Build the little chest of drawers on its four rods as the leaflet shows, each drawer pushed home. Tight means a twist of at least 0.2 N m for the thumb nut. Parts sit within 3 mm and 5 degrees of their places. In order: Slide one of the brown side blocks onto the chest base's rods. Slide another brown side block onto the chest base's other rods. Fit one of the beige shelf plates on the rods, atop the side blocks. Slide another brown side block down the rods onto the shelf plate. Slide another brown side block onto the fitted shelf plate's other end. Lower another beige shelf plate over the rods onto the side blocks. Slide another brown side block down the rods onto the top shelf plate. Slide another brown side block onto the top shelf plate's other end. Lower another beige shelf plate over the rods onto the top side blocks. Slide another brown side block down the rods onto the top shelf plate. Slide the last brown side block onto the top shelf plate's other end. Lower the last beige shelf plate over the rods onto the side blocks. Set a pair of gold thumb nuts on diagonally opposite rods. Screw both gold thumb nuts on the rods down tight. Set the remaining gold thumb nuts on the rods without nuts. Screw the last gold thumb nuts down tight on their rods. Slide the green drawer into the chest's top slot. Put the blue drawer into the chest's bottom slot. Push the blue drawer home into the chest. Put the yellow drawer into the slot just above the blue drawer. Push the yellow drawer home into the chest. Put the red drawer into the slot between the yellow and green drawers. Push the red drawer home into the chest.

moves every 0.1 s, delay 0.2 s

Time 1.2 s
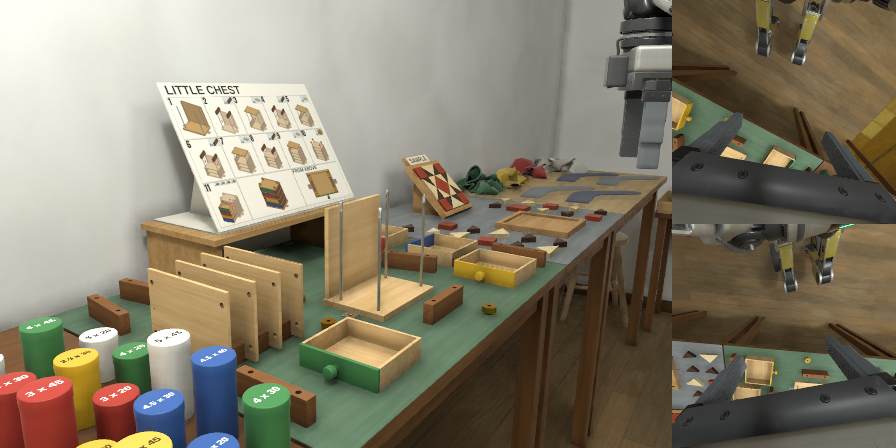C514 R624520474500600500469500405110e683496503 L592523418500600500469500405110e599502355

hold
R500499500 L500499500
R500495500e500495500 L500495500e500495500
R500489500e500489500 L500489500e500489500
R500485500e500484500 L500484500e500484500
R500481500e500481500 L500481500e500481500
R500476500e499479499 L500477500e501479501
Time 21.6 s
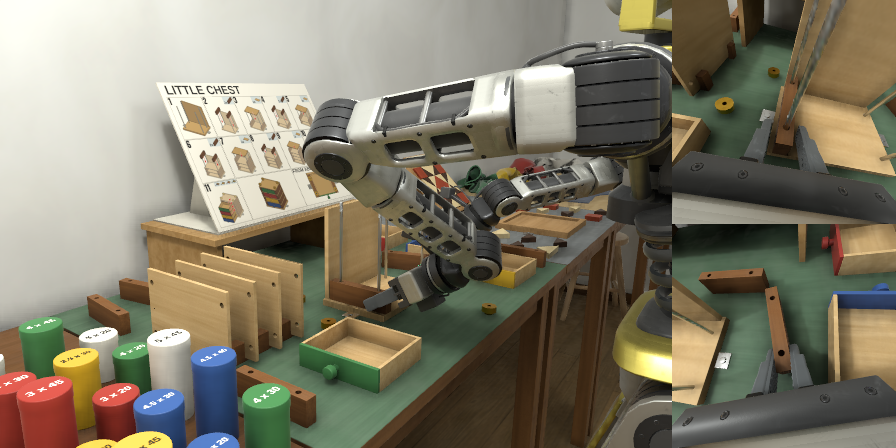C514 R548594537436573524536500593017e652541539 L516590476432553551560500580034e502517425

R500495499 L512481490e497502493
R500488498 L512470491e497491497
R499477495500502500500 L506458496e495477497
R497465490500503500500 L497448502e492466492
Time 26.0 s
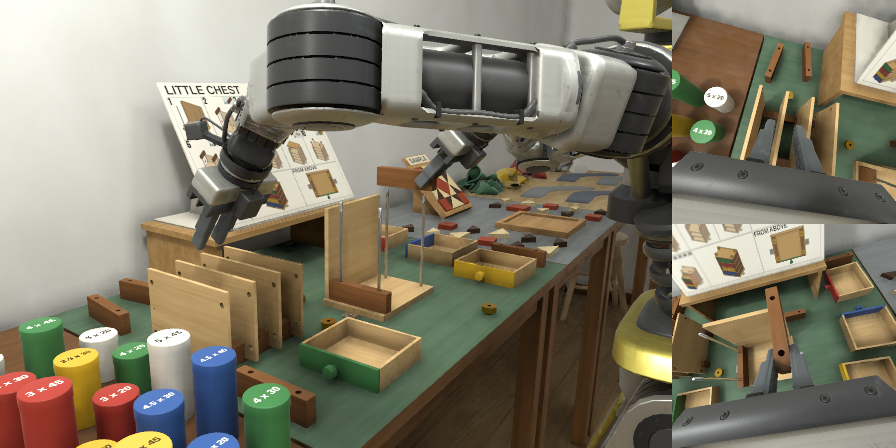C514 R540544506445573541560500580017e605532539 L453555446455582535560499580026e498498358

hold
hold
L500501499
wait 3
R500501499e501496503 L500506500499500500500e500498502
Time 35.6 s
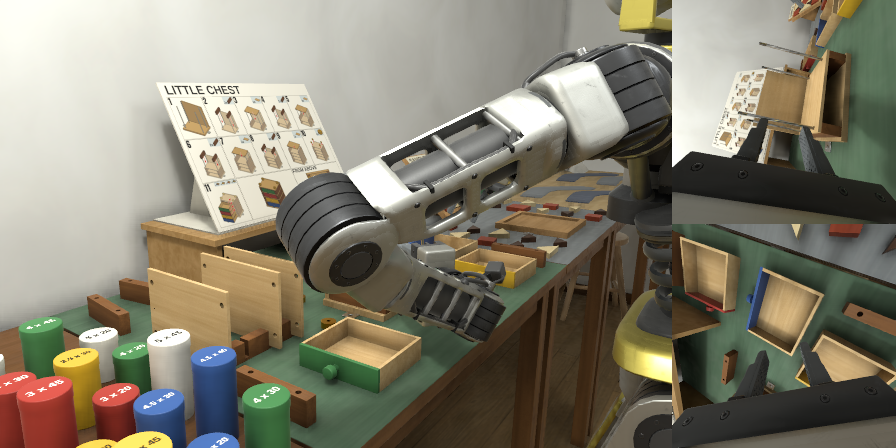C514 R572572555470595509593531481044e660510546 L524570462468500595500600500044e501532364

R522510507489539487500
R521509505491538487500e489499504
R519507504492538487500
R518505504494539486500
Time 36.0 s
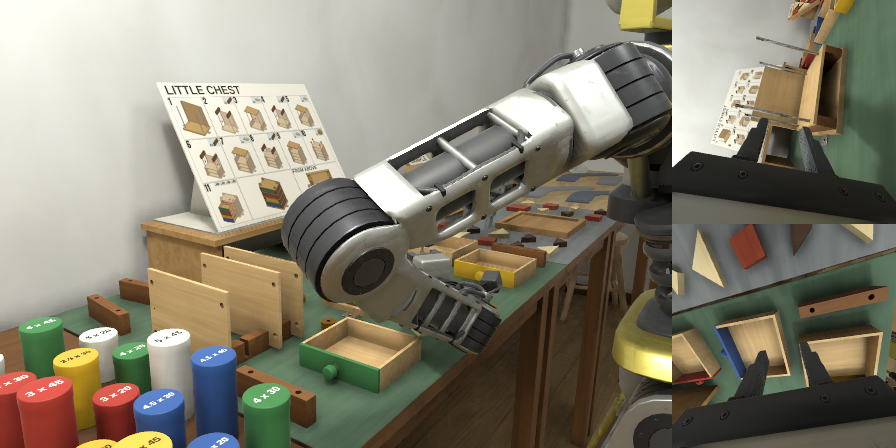C514 R582577559493600503569507428044e656511547 L524571461468500595500600500044e501532363

R517504502495539484500
R515502500496539484500
R514500499498538483500
R512499498499537482500
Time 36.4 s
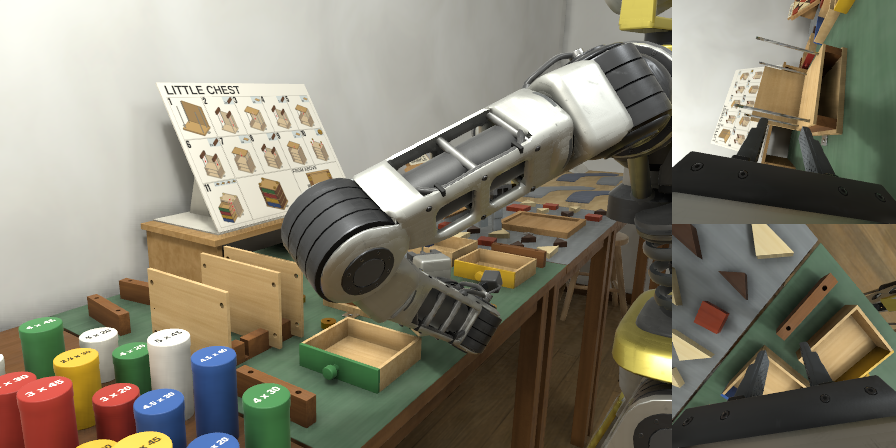C514 R591579560516598490508489401044e651512548 L524571461468500595500600500044e501532363

R510498497500536481500
R508497496501533482500
R505497496501524486500
R502497497501515491500
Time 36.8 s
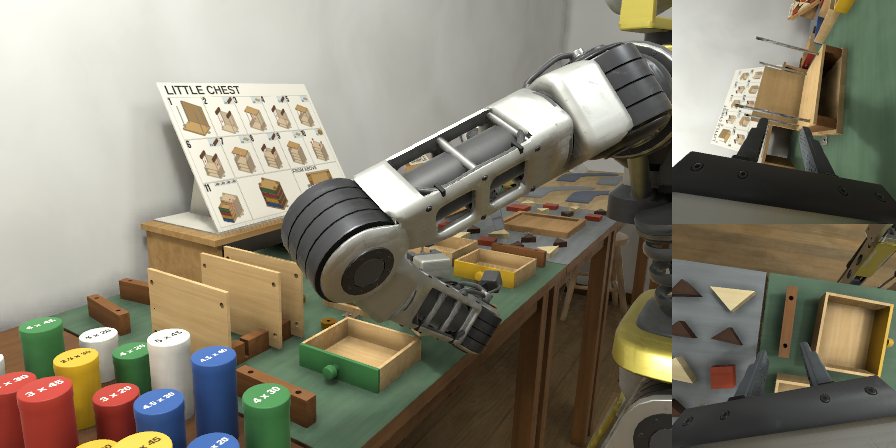C514 R595578559534591476453495412044e644514549 L524571461468500595500600500044e501532363

R501498499501507495500
R500500500500502499500
hold
hold
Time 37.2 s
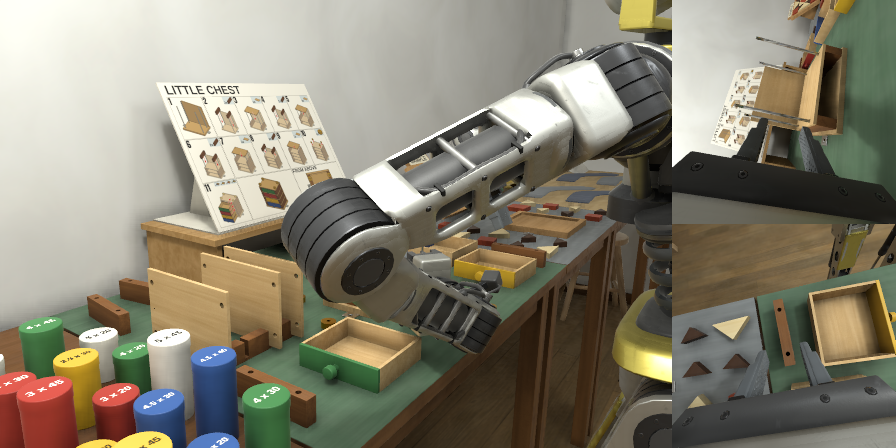C514 R596577558538588472441501420044e642515550 L524571461468500595500600500044e501532363

L494499500500497495482
L487496501501493490500
L478493503502488483500
L470491503503483476500
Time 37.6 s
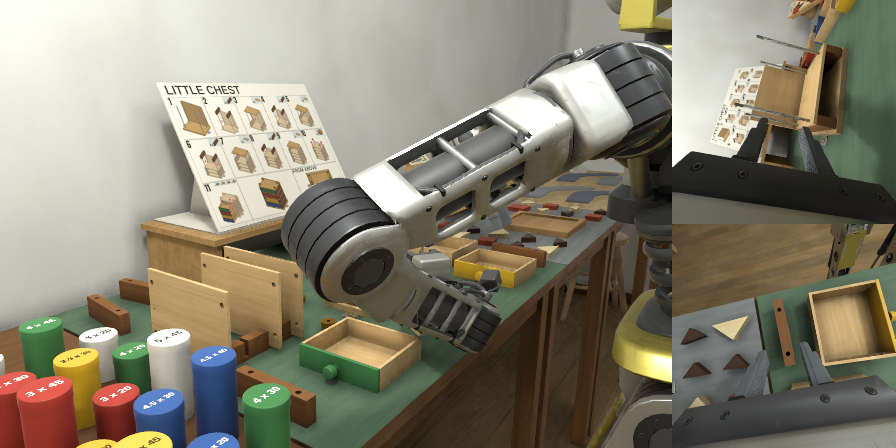C514 R596578558538588472441500420044e642515550 L522570461465501594505600501044e501532363

L465491503503480473500
L464491503503479472500
L464491503504479471500
L464491503504479471500
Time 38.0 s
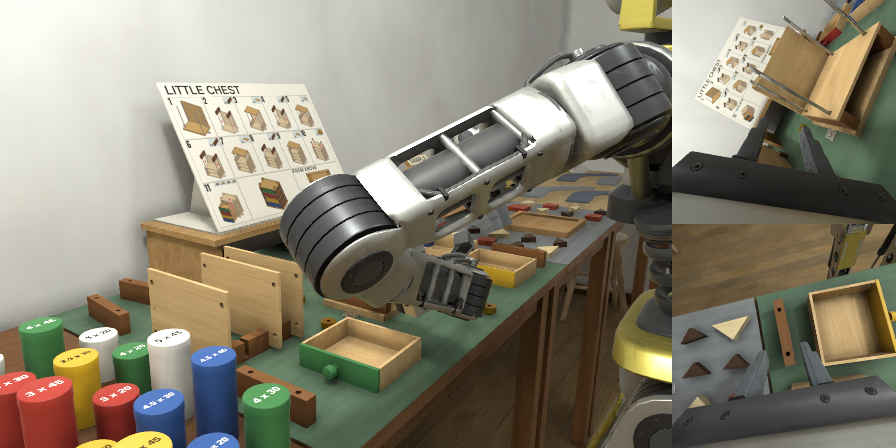C514 R596578558538588472441500419044e642515550 L508567462445513582539591512026e501530363

L465491502503479471500e492485510
L467492502503479470500
L468493502503479470500
L468493502503479471500
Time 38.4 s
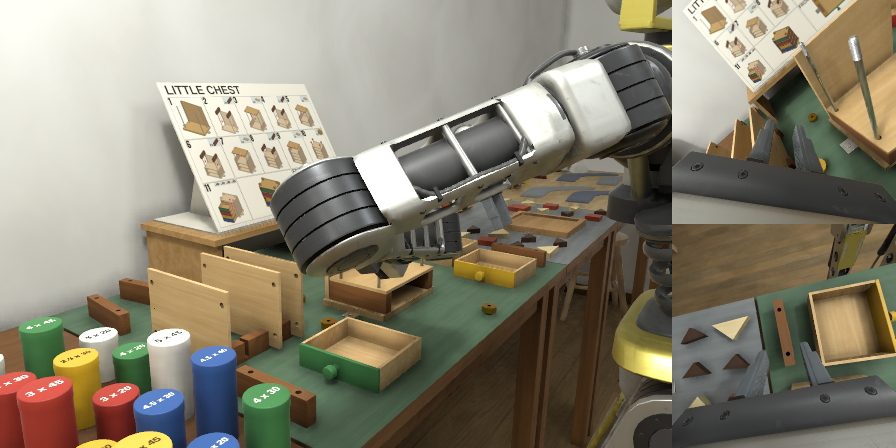C514 R596578558538588472441500419044e642515550 L491562464432539561569561538026e497525366

L469492503503479471500
L470492503503479470500
L472492502503480471500
L476493503503482474500
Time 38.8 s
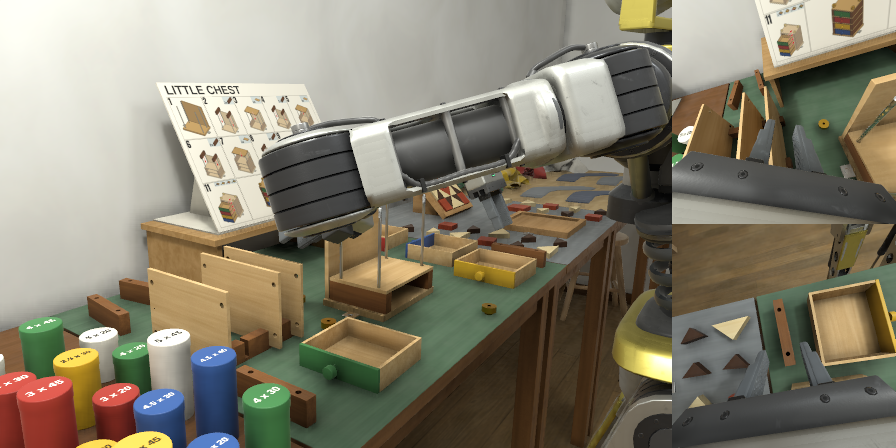C514 R596578558538588472441500419044e642515550 L477558465439566543572525564026e495519370

L482494502502486480500
L489496502501491487500
L495498501501496494500
hold
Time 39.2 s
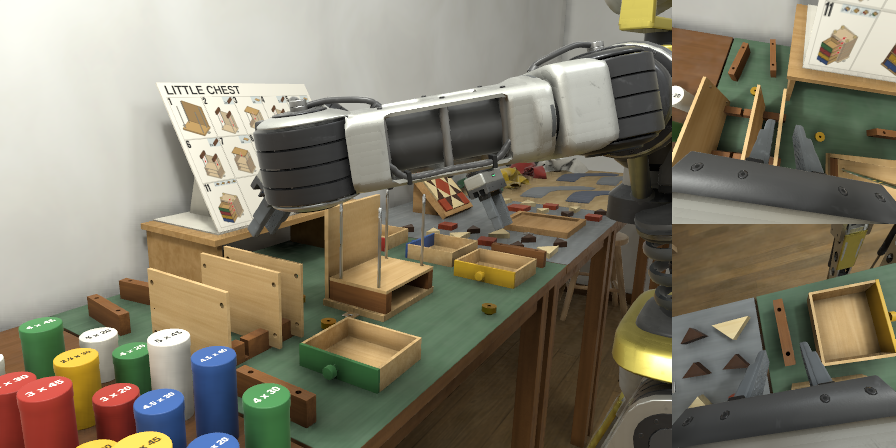C514 R596578558538588472441500419044e642515550 L469556465452581535562502579026e493516374

hold
hold
R500506499e497499501
R499513499
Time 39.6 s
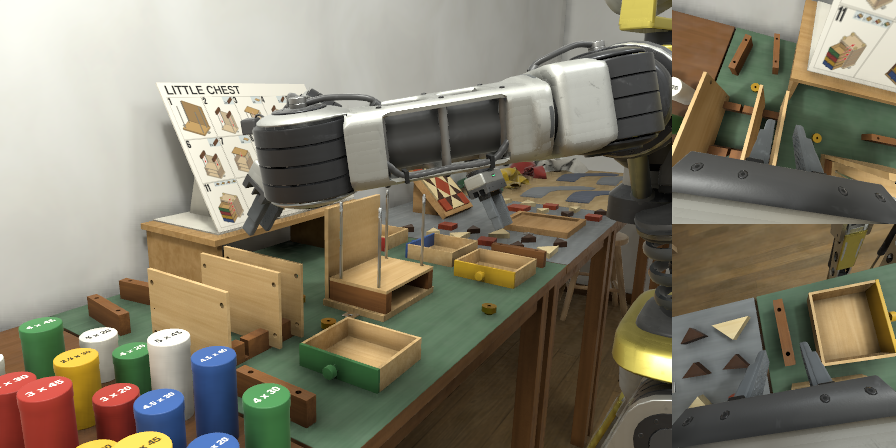C514 R596578558538588472441500419044e642515550 L468555466454582535560500580026e493516374

R499522499500501500500
R500529499
R500529499
R500524500
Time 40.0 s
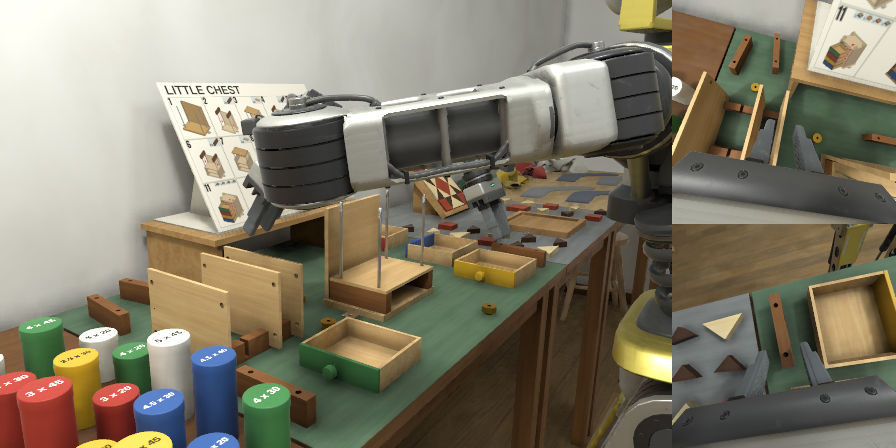C514 R596587558538588472440500420044e640517549 L468555465454582535560500580026e493516374

R500516500
R500509500
hold
hold
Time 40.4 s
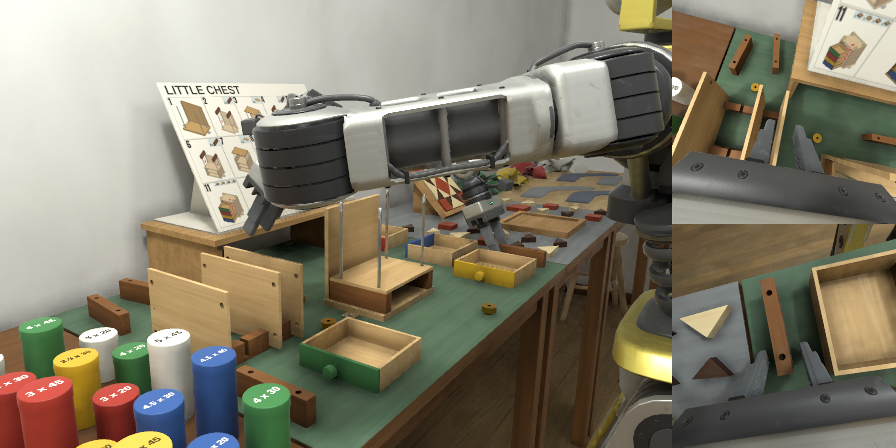C514 R596594557538588472440500420044e638520549 L468555465454582535560500580026e493516374

R500500500500500500460
R500500500500500500460
R500500500500500500460
R500500500500500500483
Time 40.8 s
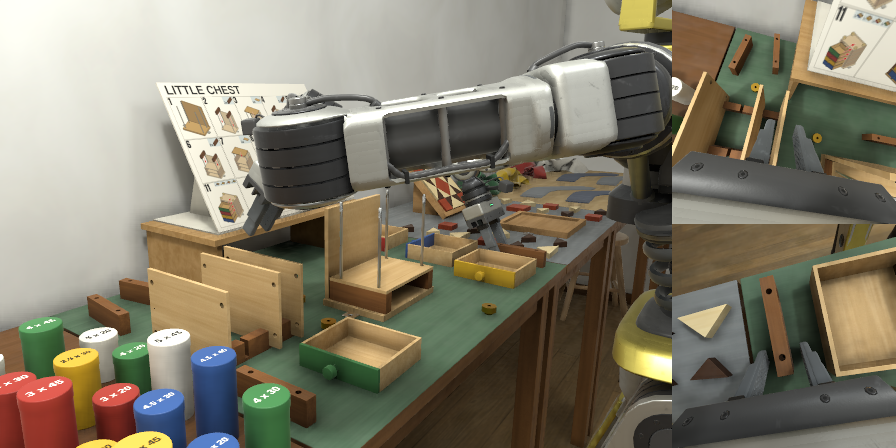C514 R596595557538588472440500420017e638520549 L468555465454582535560500580026e493516374

hold
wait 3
R499495500500499500500
R498489499500497501500
R494480494499491505500
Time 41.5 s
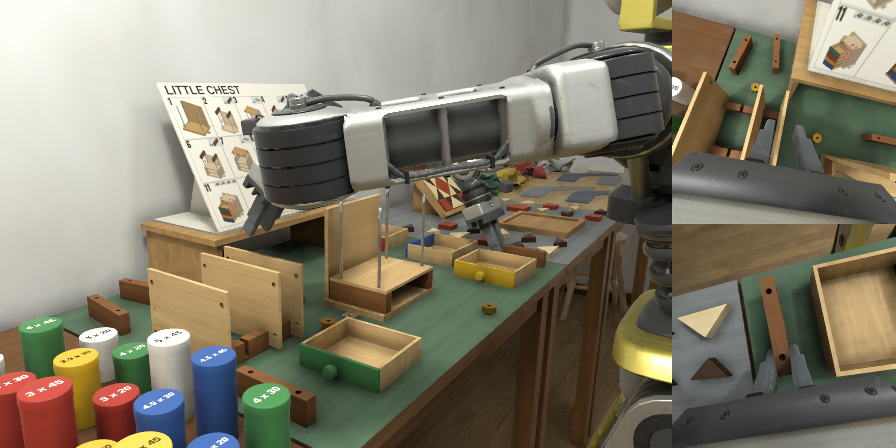C514 R596594557538588472440500420017e638520549 L468555466454582535560500580026e493516374

R488474489497484509500
R482473484496474514500
R478475480496467517500e507488501
R476477478496464517500
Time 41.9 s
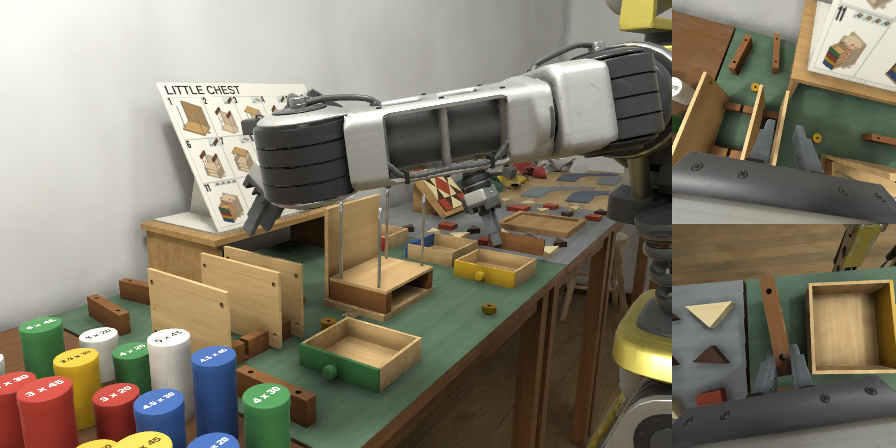C514 R591584553532592478463490408017e642517549 L468555465454582535560500580026e493516374

R475479477497462516500
R475480478499462515500
R475479478501462514500
R475479477502461513500
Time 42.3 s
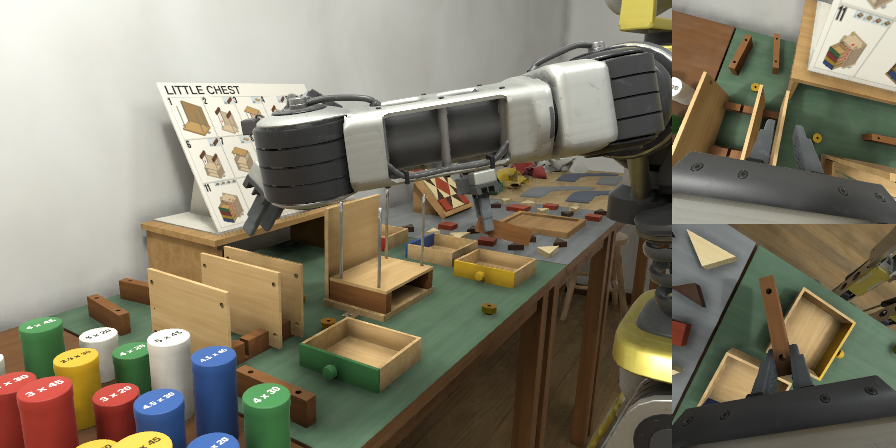C514 R580574543518598488522484404017e642513550 L468555465454582535560500580026e493516374

R475479478503460513500
R475480478505460511500e488492502
R475479478507461510500
R475479477508461508500
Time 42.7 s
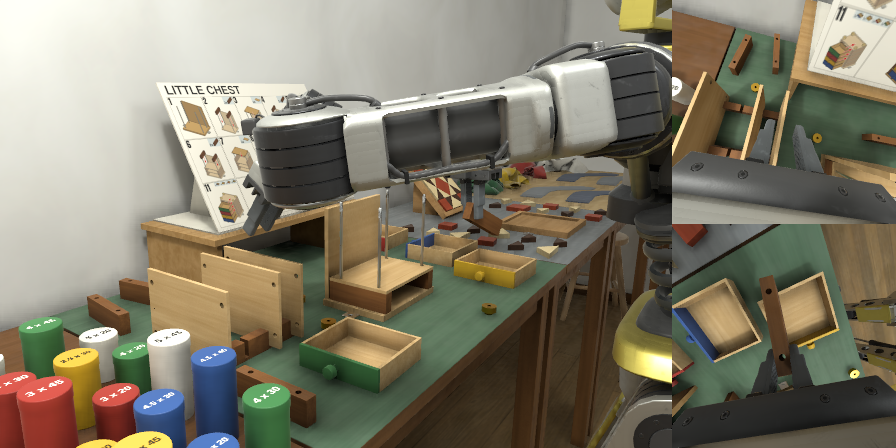C514 R569565533502600500576498434017e638511550 L468555466454582535560500580026e493516374

R475479477509461507500
R475478478511461507500
R476478478512461506500
R476478478514461504500e472486498
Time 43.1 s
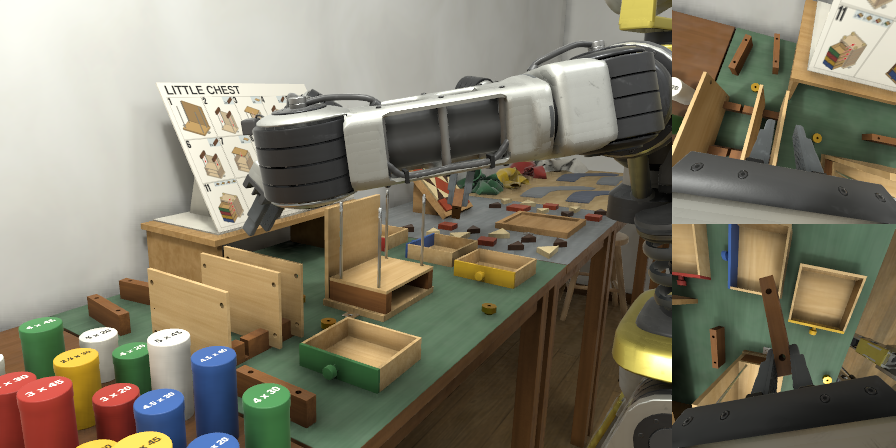C514 R557554521485598512599515498017e629508551 L468555465454582535560500580026e493516374

R475478478516462503500
R475479477517463502500
R476482478517464501500
R479489481516469500500
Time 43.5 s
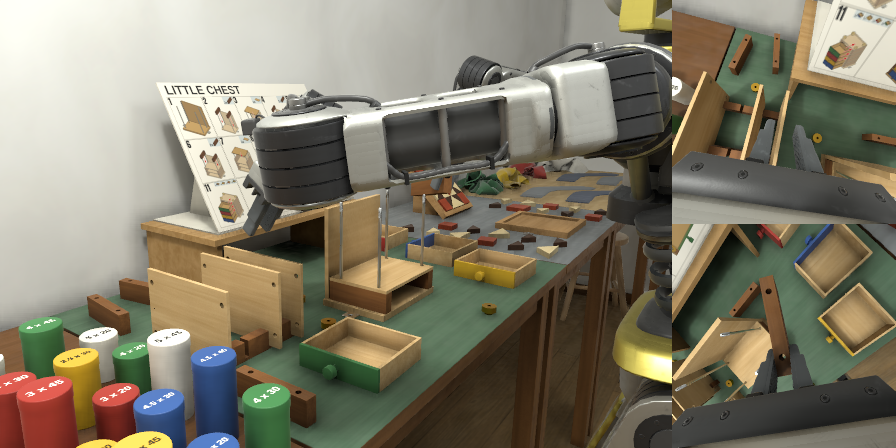C514 R548546512472594522586514549017e616502549 L468555465454582535560500580026e493516374

R484496485514476500500
R490502491508485500500
R496505496503493500500
R499504499
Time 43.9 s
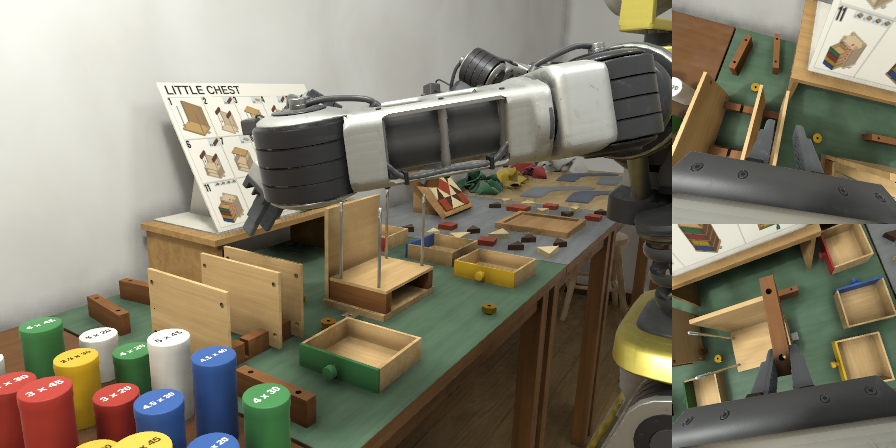C514 R541543505463589528561501579017e607499546 L468555465454582535560500580026e493516374

hold
hold
R500501500
R500502500501501500500
R499503500
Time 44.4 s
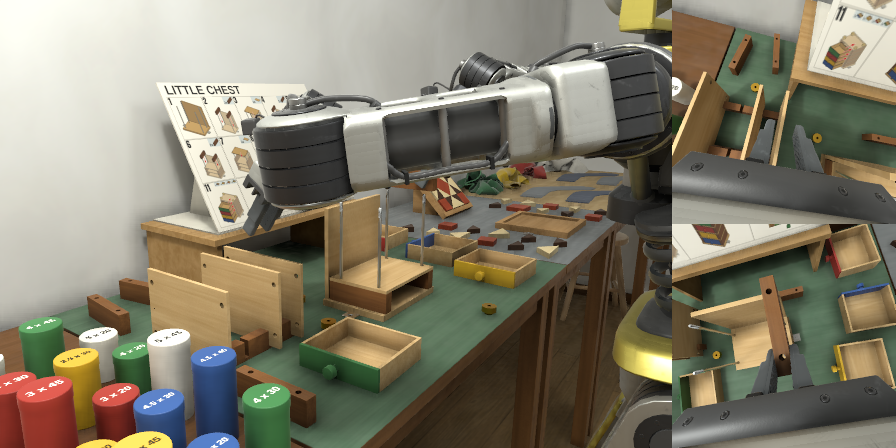C514 R540544505462588528560500580017e607500546 L468555465454582535560500580026e493516374

R499505500
R500509500
R501515500
R500524500
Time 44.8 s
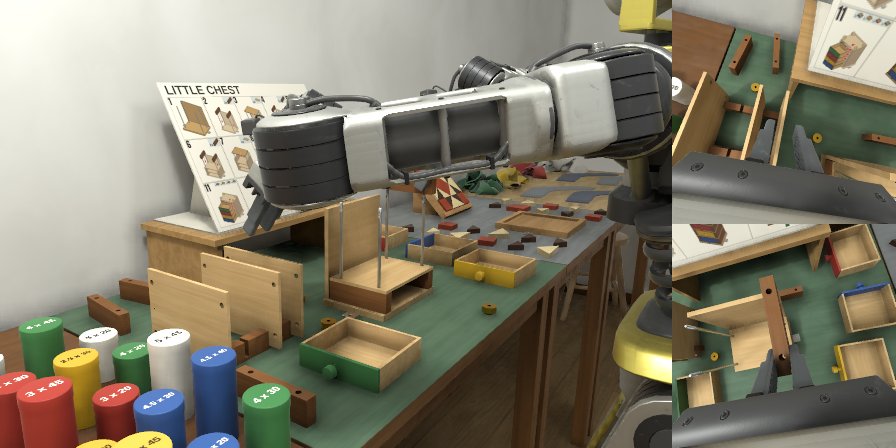C514 R540547505463588529560500580017e606501546 L468555465454582535560500580026e493516374

R500532500
R500536500
R500538500
R500539500
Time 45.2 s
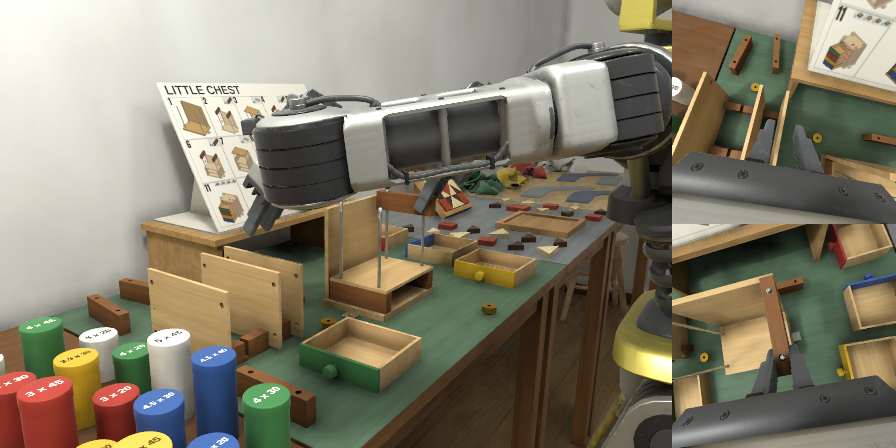C514 R540560505463588529561500580017e606508546 L468555465454582535560500580026e493516374

R500537500
R501532500
R501526500
R500516499
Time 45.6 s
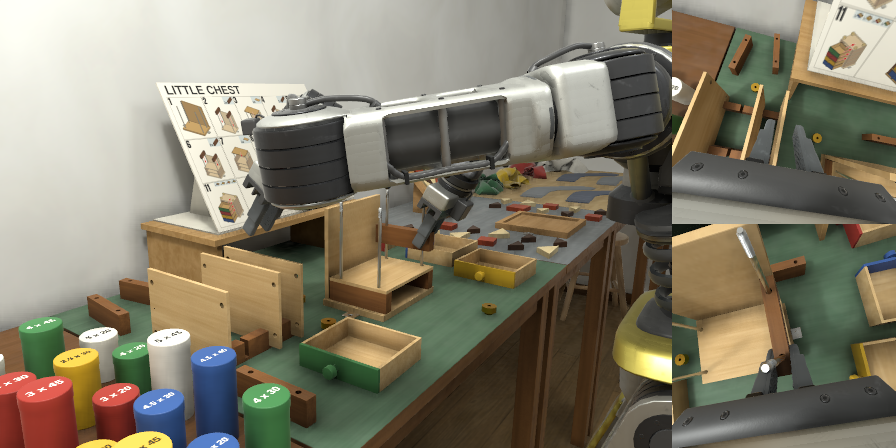C514 R540576505463588529561500580017e606517545 L468555465454582535560500580026e493516374

R500507500500500500517
R500502500
R500501500
hold
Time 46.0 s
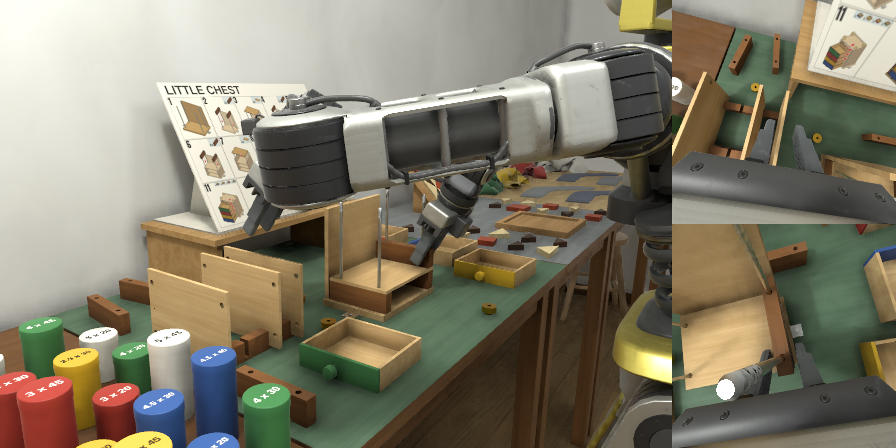C514 R540581505463588529561500580034e606519544 L468555465454582535560500580026e493516374

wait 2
R503494498
R505486496
R507474494498503500500
R508462494496506502510e501479503
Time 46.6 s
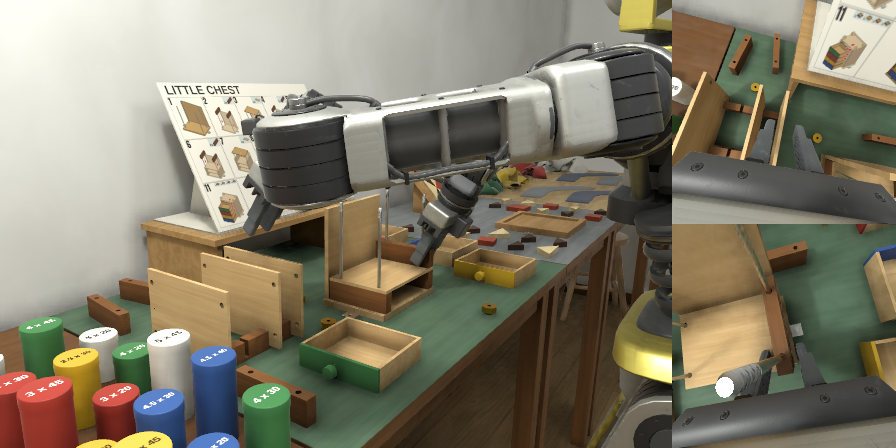C514 R541579504463588529560500580034e606518544 L468555466454582535560500580026e493516374

R506452496493512504500e503475504
R503446498490518505500e503478503
R500447500487523506500
R498453501484527506500
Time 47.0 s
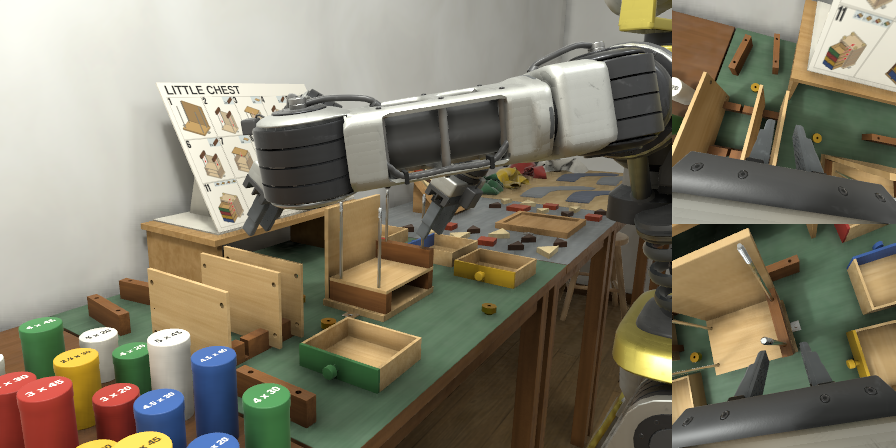C514 R544561502463589526571509570044e607509546 L468555465454582535560500580026e493516374

R497464503482531507500
R496474504481534508500
R495483506480537507500
R495489506479537506500
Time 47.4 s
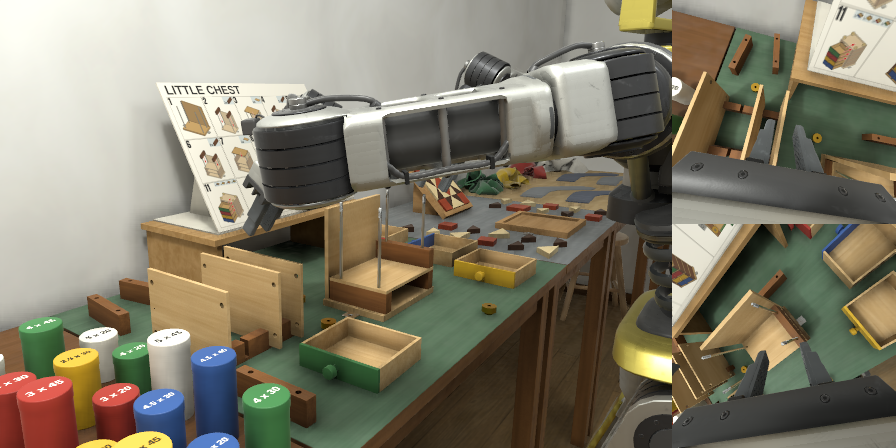C514 R543542503463591520591530530044e609505547 L468555465454582535560500580026e493516374

R494492507479537506500
R493492508479538505500
R493493509479538503500
R493493509480538502500e503501501
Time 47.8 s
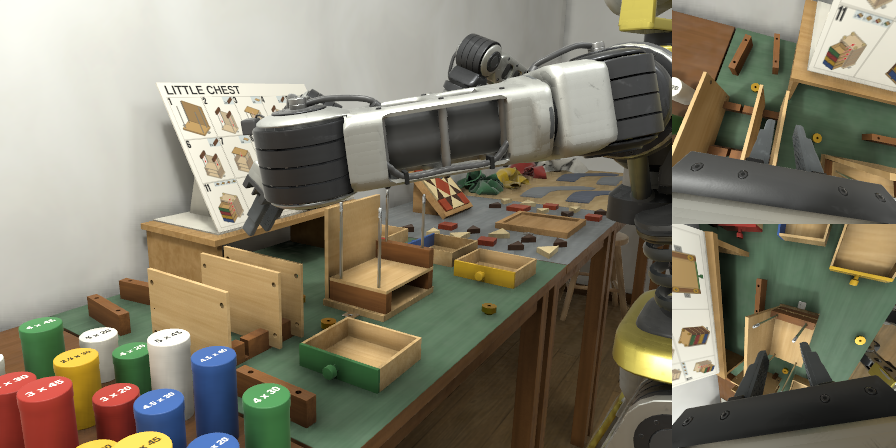C514 R541537506464593510586537466044e611507547 L468555465454582535560500580026e493516374

R492494510480538502500e503502501
R491497511480538501500e503505501
R491502512480538499500e501505500
R491505512480538499500
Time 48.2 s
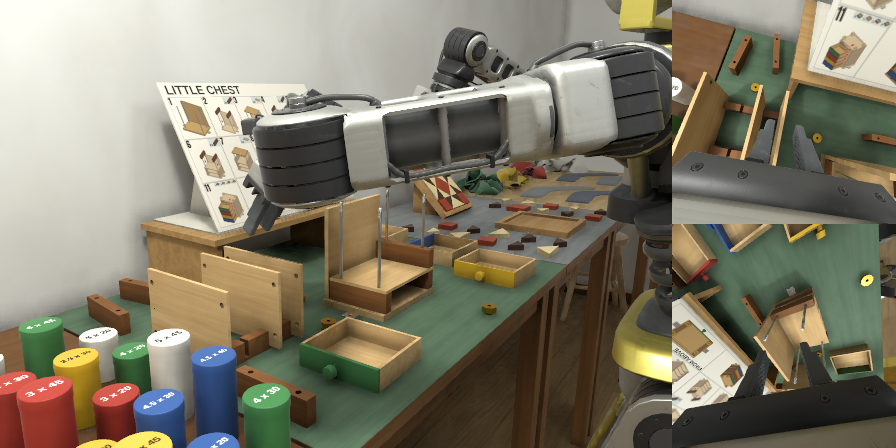C514 R537534510465594501549520415044e612509548 L468556465454582535560500580026e493516374

R491508512480538498500
R490510514480538497500
R489509514480538496500
R489510514480538495500
